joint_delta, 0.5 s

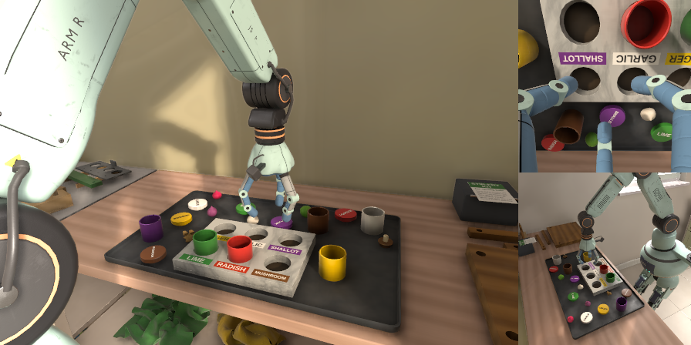R joints 9 22 107 2 43 -70, 454 -71 950, 0 0 -100, 49 87 0, 66, tips 0 -41 146, 35 20 147, -36 21 147. Torso joints 278. Base. Camera -128 -295 1267, 86 37 -35, 38 -92 -5

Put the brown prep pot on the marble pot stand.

R545657243504598456501t500500500i500500500m500500500 B500500500
